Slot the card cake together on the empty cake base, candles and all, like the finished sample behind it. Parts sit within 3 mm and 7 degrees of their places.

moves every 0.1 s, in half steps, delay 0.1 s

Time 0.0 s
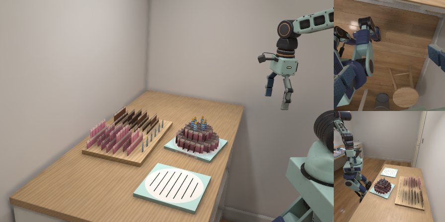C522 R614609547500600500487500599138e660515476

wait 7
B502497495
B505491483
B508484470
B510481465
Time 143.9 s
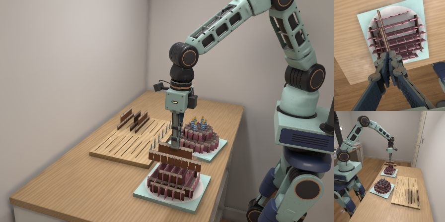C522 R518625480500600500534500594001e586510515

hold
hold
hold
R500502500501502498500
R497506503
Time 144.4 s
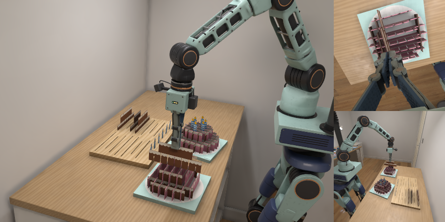C522 R518625480500600500534500594001e586510515

R496510502500502497500
R496510502
R500510500500500500500
R501510498
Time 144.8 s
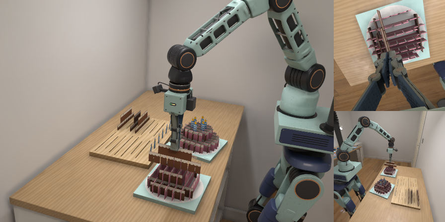C522 R517627481502600500536500593001e584511515

R500512500
R499512502
R500510500
R501510498
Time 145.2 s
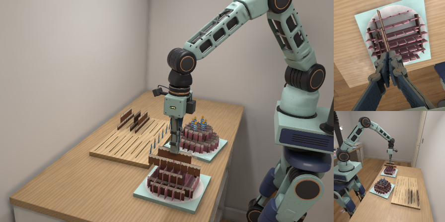C522 R517629481501600500536500593001e583512514

R501510498
R500512500
R500512500
R500512500
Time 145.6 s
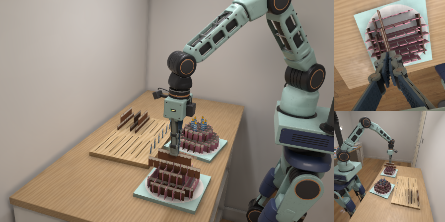C522 R518632481501600500536500593001e582513513

R500510500
R500510500
R500510500
R500510500
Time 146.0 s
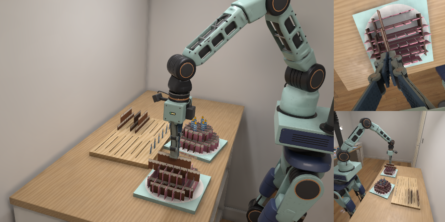C522 R518634481501600500536500593001e582514513

R502512501
R502512501
R500510500
R498510499
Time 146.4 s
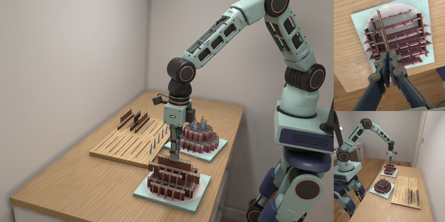C522 R518637481501600500536500593001e581515513

R498512499
R500512500
R502510501
R500510500
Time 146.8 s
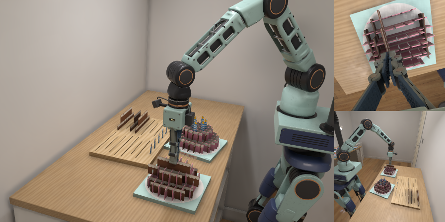C522 R518639481501600500536500593001e580516512

R500510500
R500510500
R500512500
R500512500
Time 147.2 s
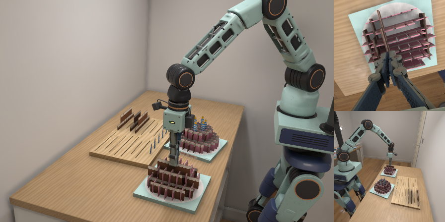C522 R518641481501600500536500593001e579516512

R500510500
R500510500
R501508498
hold
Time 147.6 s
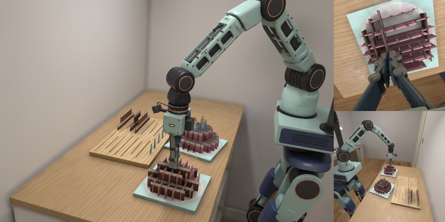C522 R518643481501600500536500593001e578518511

R500502500
hold
hold
hold
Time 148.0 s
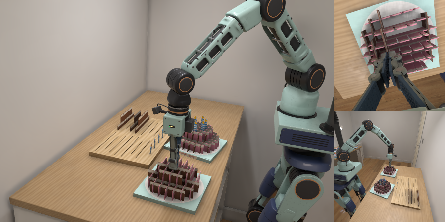C522 R518644481501600500536500593001e578518511

hold
R500500500500500500510
R500500500500500500504
R500498500
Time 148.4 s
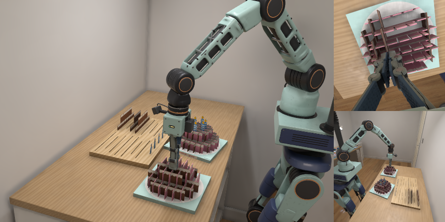C522 R518644481501600500536500593002e578518511

R500492500
R500486500
R498484499
R498488496
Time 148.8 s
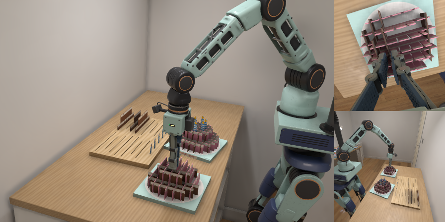C522 R518643481501600500536500593010e579517511

R496496489
R496502486
R498510490
R497516497
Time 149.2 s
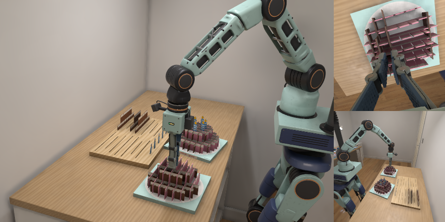C522 R517641479501600500536500593010e579517511

R498518499
R500514500
hold
hold
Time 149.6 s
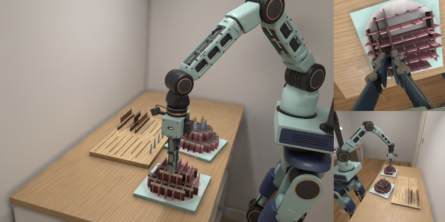C522 R517644478501600500536500593010e577519510

R498494506500496500500
R494484516500492500500
R483476541500484500500
R475476565503474500500
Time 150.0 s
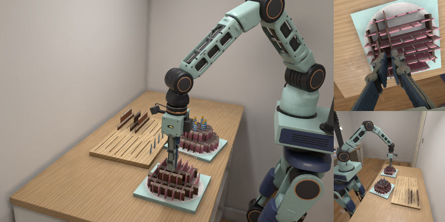C522 R516643480501600500533500594010e578518511

R465484586503468500500
R461492596502466501500
R460498600500464500500
R461498599503464500500
